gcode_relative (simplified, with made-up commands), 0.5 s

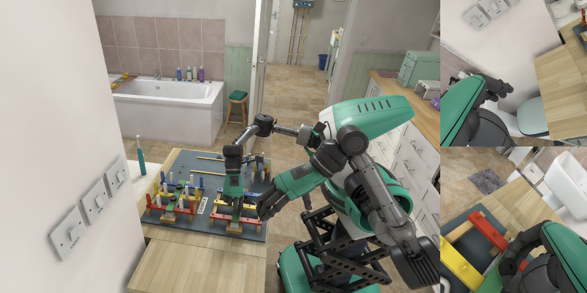R 533 42 71, 1 0 -100, 6 100 0, 17, tips 12 29 124, 25 62 126, 6 61 125, -10 41 58, -21 40 53. L 472 346 366, 0 0 -100, -100 0 0, 96, tips 15 12 123, 21 -106 124, 4 -106 125, -13 -107 122, -28 -104 102. Base. Camera 671 795 831, -8 -84 -53, -100 9 1

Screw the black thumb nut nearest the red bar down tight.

T1 G91 G1 X0.0 Y-0.1 Z0.7 A0.3 B0.0 C-36.8 S2.4
T1 M100 (thumb) 1.5 -0.3 -0.3
T1 M100 (index) -0.5 -1.0 -0.7
T1 M100 (ring) 0.0 1.9 -1.4
T1 M100 (little) -0.6 1.3 -1.2
